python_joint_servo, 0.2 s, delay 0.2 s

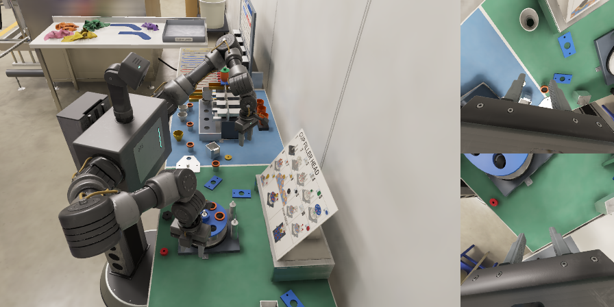R joints 134 44 -121 130 -72 25 -96, 411 -301 1018, 0 0 -100, 100 -5 0, 48. L joints 133 42 -122 124 -72 25 -38, 440 299 1017, 0 0 -100, -43 -90 0, 48. Torso joints 672. Base. Camera 647 -810 1869, -19 75 -64, 96 27 3
right.servo_j([2.347, 0.770, -2.108, 2.271, -1.259, 0.434, -1.675])
right.gripper.move(0.048)
left.servo_j([2.322, 0.730, -2.134, 2.160, -1.248, 0.430, -0.668])
left.gripper.move(0.048)
torso.move(0.672)
base.move(0.000, 0.000, 0.000)

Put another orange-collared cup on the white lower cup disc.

right.servo_j([2.346, 0.767, -2.107, 2.271, -1.258, 0.434, -1.671])
left.servo_j([2.323, 0.732, -2.134, 2.160, -1.249, 0.430, -0.670])
base.move(0.000, 0.000, 0.077)
